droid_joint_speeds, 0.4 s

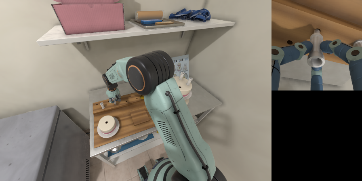R joints -18 32 90 -4 42 -57, 549 179 105, 16 4 -99, 21 97 8, 14, tips 0 -16 146, 13 7 146, -14 8 146. Torso joints 280. Base. Head -21 45. Camera 48 181 683, 66 -25 -71, -36 -93 0

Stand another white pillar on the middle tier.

[0.11, -0.19, 0.07, 0.03, 0.14, 0.05, 1.00, 0.000, 0.000, 0.000, 0.000, 0.000, 0.000, 0.000, 0.000, 0.000, 0.000, 0.000, 0.000, 0.000, 0.00, 0.00]
